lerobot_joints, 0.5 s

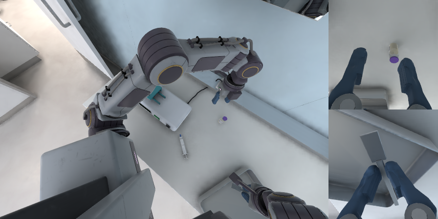R joints 132 22 53 102 68 -26 27, 412 -178 87, 11 -11 -99, 70 71 0, 6. L joints 136 -1 -2 70 -28 -66 -80, 487 164 135, -4 -16 -99, 97 -25 0, 42. Torso joints 592. Base. Camera 180 52 569, 13 34 -93, 94 -35 0
{"right_j1.pos": 132.3, "right_j2.pos": 21.9, "right_j3.pos": 52.7, "right_j4.pos": 101.5, "right_j5.pos": 68.5, "right_j6.pos": -26.2, "right_j7.pos": 26.7, "right_grip.pos": 8, "left_j1.pos": 136.4, "left_j2.pos": -0.8, "left_j3.pos": -1.6, "left_j4.pos": 70.4, "left_j5.pos": -27.5, "left_j6.pos": -65.9, "left_j7.pos": -79.8, "left_grip.pos": 58, "t1.pos": 592.1, "forward.pos": 0.0, "left.pos": 0.0, "turn_left.pos": 0.0}

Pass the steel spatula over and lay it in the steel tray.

{"right_j1.pos": 131.8, "right_j2.pos": 19.8, "right_j3.pos": 46.0, "right_j4.pos": 94.4, "right_j5.pos": 69.7, "right_j6.pos": -33.1, "right_j7.pos": 61.9, "right_grip.pos": 0, "left_j1.pos": 136.4, "left_j2.pos": -0.8, "left_j3.pos": -1.5, "left_j4.pos": 70.4, "left_j5.pos": -27.5, "left_j6.pos": -65.9, "left_j7.pos": -79.8, "left_grip.pos": 58, "t1.pos": 592.2, "forward.pos": -0.1, "left.pos": -0.1, "turn_left.pos": 0.0}
